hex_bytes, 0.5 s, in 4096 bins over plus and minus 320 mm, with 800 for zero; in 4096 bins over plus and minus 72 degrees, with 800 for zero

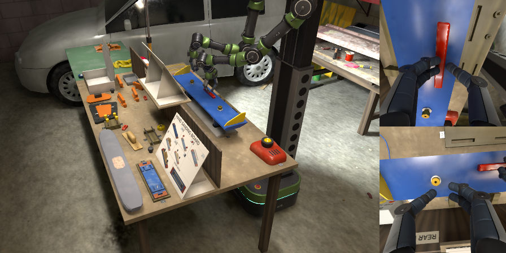R 20 919 2180, 5 100 -3, 43 -5 -90, 23, tips 0 -21 145, 12 19 147, -12 19 146. L 129 1005 2013, -4 100 -1, 91 4 41, 10, tips 0 15 145, 12 -12 145, -12 -12 145. Base. Camera 1154, -1 54 84, 100 1 0

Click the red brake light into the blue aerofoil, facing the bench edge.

8008037FF800800800D118008008008008008008008008007FA7FF82F800800800DE68008008008007E680A8007ED809800800800
